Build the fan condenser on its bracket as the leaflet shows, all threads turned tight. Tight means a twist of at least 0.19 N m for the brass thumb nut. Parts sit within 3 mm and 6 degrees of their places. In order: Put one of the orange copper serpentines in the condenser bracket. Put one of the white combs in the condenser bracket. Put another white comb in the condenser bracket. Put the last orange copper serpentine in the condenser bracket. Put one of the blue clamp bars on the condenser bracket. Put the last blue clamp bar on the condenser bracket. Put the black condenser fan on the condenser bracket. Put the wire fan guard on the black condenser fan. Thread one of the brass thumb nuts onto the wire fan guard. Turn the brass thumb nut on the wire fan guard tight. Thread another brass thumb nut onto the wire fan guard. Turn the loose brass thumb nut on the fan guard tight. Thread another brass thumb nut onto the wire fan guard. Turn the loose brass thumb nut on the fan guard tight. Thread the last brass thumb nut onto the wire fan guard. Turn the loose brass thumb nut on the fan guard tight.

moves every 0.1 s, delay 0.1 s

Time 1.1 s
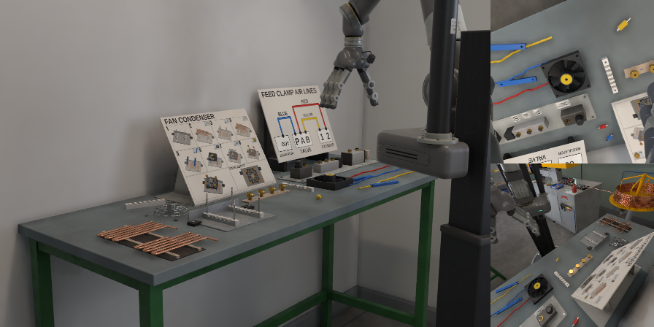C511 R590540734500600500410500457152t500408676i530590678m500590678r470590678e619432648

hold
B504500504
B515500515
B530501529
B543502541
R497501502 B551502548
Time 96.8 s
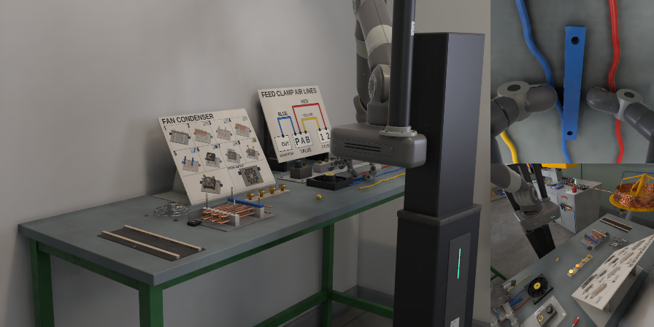C511 R610616789496600505439493579026t500474658i530625657m500524660r470624657e602463734

Rt500505500m500494500
hold
Rt500505500
Rt500504500m500494500
Rm500494500
Rt500503500
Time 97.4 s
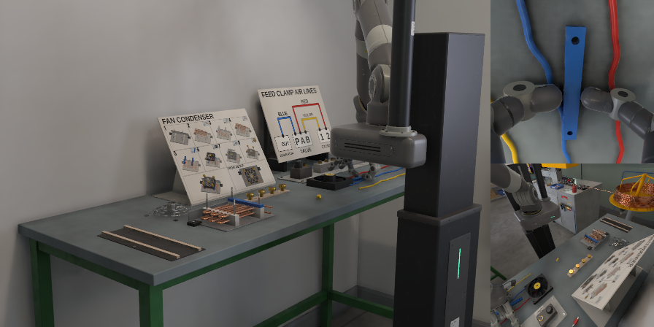C511 R610616789496600505439493579015t500479658i530625657m500518660r470624657e602463734

Rt500504499m500494499
Rt500504499m500494499
Rt500501499m500497499
Rt500502498i500496504m500495497r500498502
Ri500494505r500496504
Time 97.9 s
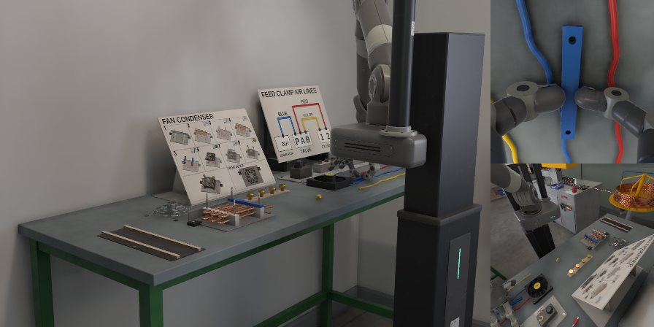C511 R610616789496600506439493579008t500481659i530625657m500513661r470624657e602463734

Rt500504498i500493506m500493497r500494505
Rt500505498i500492506m500493496r500493505
Ri500492506m500492496r500493505
Rt500506497i500492506m500491495r500492506
Ri500492505m500490495r500492505
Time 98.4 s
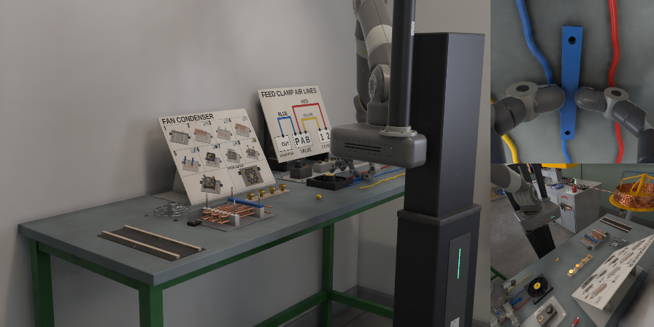C511 R610616789496600505439493579008t500481658i530615664m500513661r470616664e602463734

Rt500507497i500492505r500492505
Ri500492505m500489494r500492505
R500498500i500492505r500492505
R500491500i500492505r500492505
R499481498i500494503r500493504
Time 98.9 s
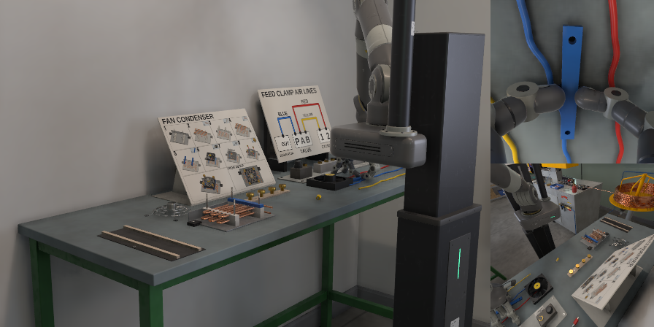C511 R610616788496600505439493579008t500481658i530605671m500513661r470606671e602463734

R494471493500498500500
R487466485500495500500
R475474470500490500500i500498501r500498501
R465484457499485500500
R460489452499484499500
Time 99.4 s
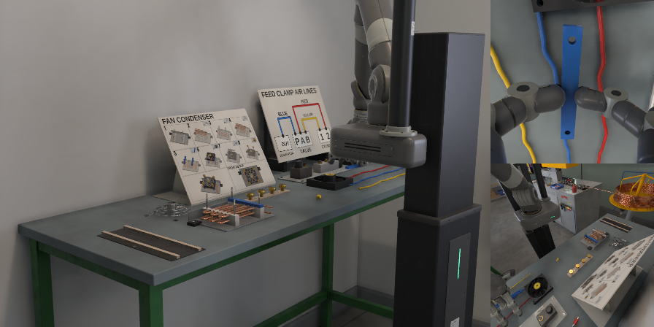C511 R606603784495600506435492575008t500481659i530597675m500512661r470598675e599451722

R459490452499484499500
R459490451499483500500e483483469
R459490451499483500500e484484469
R459491451499483499500
R459492452499484499500
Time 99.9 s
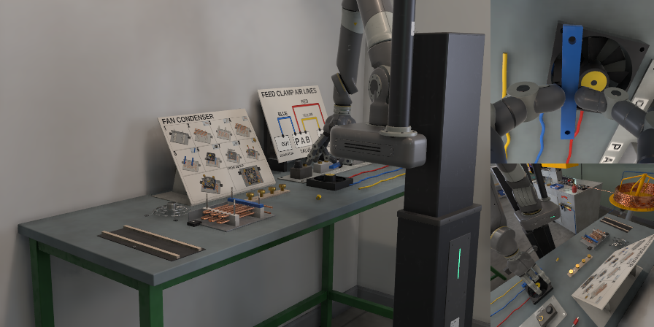C511 R583597757495600504414493551008t500481659i530596676m500512661r470597676e591440705

R459493451499484500500
R459494451499483500500
R459494451499483500500
R459495451499483500500
R459496451499484500500
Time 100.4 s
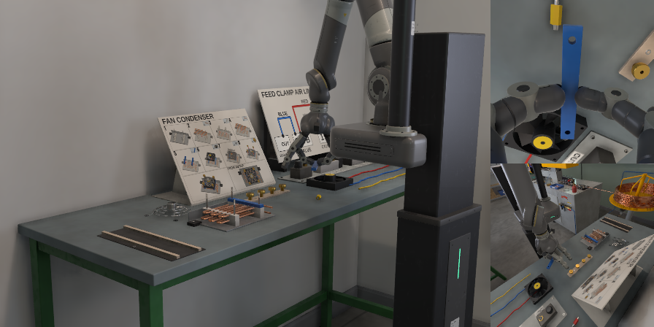C511 R560592730495600502402495521008t500481659i530596676m500512661r470597676e584434688

R459497451499484500500
R458497451499483500500
R458498451499483500500
R459499451499483500500
R459499451499483500500
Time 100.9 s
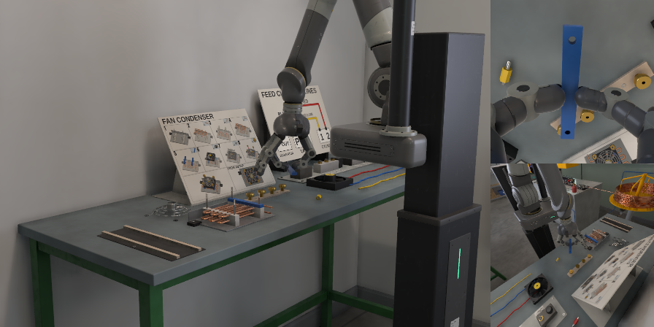C511 R535590699496600500401496485008t500481659i530596676m500512661r470597676e577433677

R458499451499484500500
R458500451499484500500
R458500451499483501500
R459500451499483501500
R459500451500484500500
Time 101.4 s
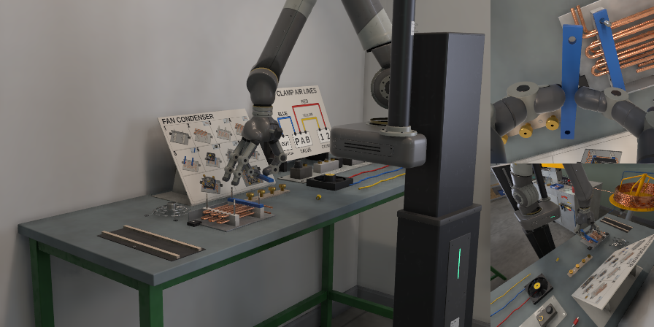C511 R511590672497600499411497454008t500481659i530596676m500512661r470597676e565437670

R459501451500484500500
R462501454500484500500e476514484
R467501460499486501500e479513485
R475501470499490501500
R483500480500493501500
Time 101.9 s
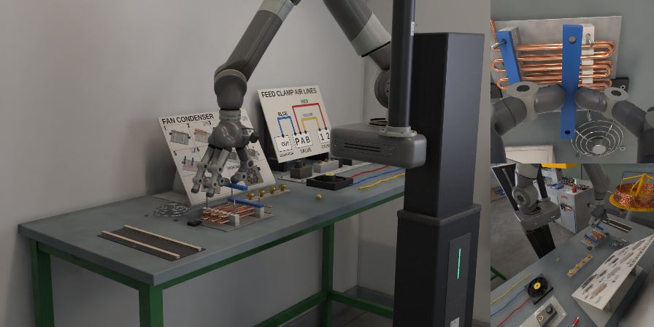C511 R490591646499600498429498430008t500481659i530596676m500512661r470597676e551444661

R492500491
R498500498
R500499501499500500500
hold
hold
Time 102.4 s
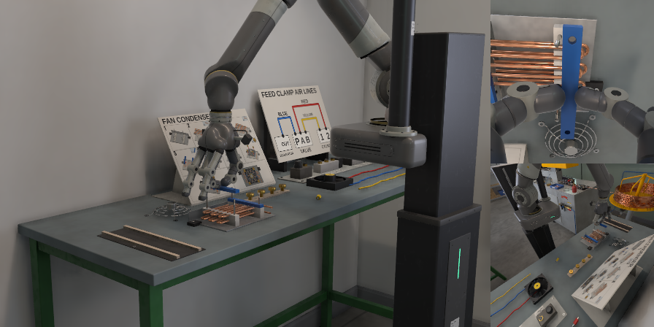C511 R485591641498600498434498425008t500481659i530596676m500512661r470597676e548446659

R500505506
R500509512
R500510513501500500500
R500509509
R500507503
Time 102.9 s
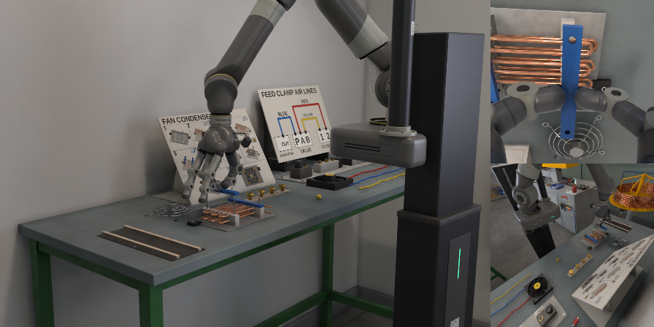C511 R485594645499600498434498425008t500481659i530596676m500512661r470597676e546448661

R500506501
R500505500
R500505500
R500507500
R500510500
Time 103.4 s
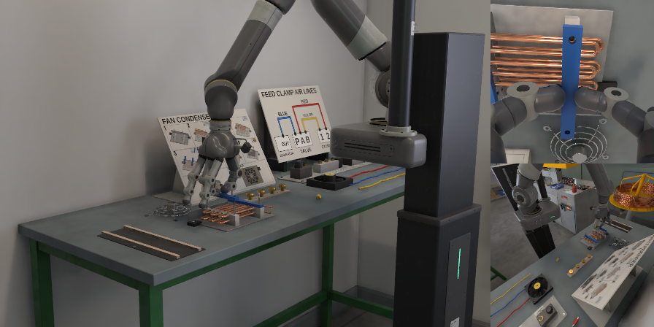C511 R485597646499600499434498425008t500481659i530596676m500512661r470597676e544449661

R500514500
R500517500
R501515500
R500510500
R501507500
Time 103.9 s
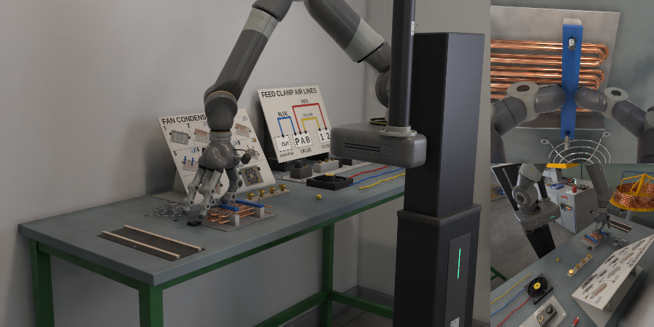C511 R485604646499600499434498425008t500481659i530596676m500512661r470597676e539454660

R500505500
R500503501
hold
hold
hold
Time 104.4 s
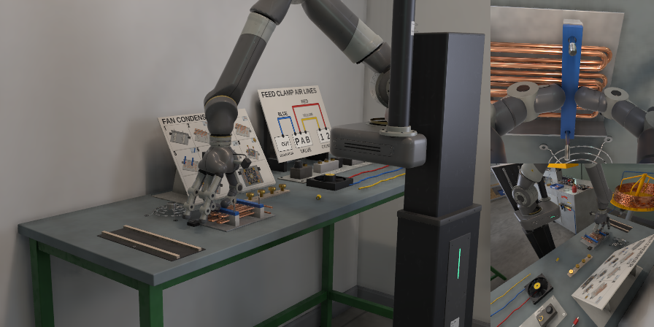C511 R485608646499600499434498425008t500481659i530596676m500512661r470597676e537455660

Rt500505497i500499500m500491495
Rt500502499m500497499
Rt500499500i500501500m500501500
Rt500498500i500501500m500502500
Rt500496500m500504500
Rt500494500i500505497m500508500r500505497
Rt500493500i500515491m500510500r500516491
Rt500495499i500517490r500520487
Ri500516490r500519487
Ri500515489
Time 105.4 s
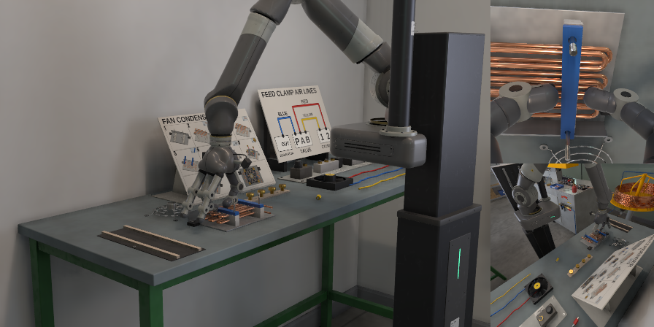C511 R485608646499600499434498425024t500474658i530608670m500522661r470610669e537455660

Ri500511491r500509493
Ri500508493m500500499
Rt500501500r500503497
hold
Ri500501499r500502498
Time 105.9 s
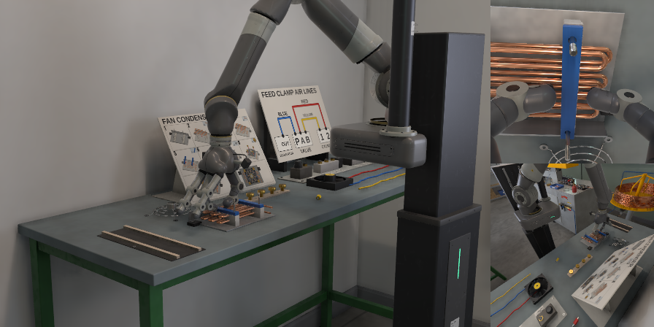C511 R485608646499600499434498425027t500473657i530623658m500524660r470623658e537455660

Rr500504496
R500499500
R500492500i500501500
R500483500
R501473500
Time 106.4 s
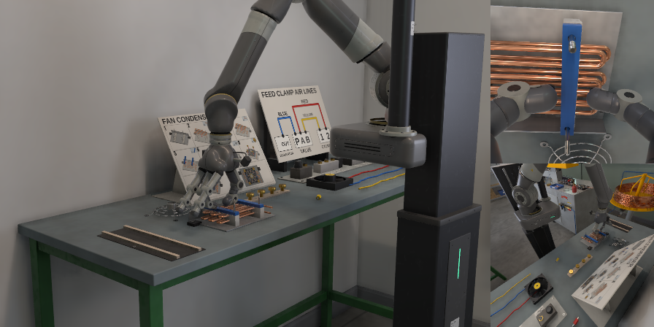C511 R484605646499600499434498425026t500474657i530625656m500524660r470622660e538454660

R501466500501500499500
R500463500
R499465499
R499472500500500499500
R500481501
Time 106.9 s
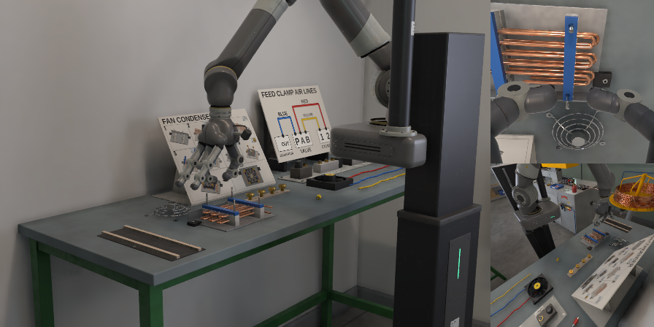C511 R485587645499600500434499425026t500474657i530625657m500524660r470622660e549445661

R500491500
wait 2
R500500500
Rt500499501m500501501r500503497
Rt500492508i500495504m500507507r500499501
Rt500473519i500484512m500528518r500489508
